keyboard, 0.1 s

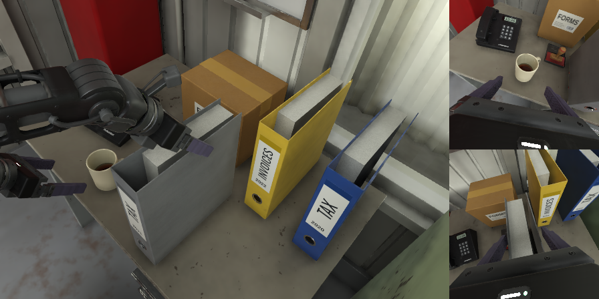R -44 486 451, 42 79 45, 73 0 -68, 86. L -351 660 470, 38 75 54, 82 0 -57, 106. Camera 1486, 4 75 65, 100 -5 0

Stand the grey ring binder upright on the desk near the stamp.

R> d1 r7
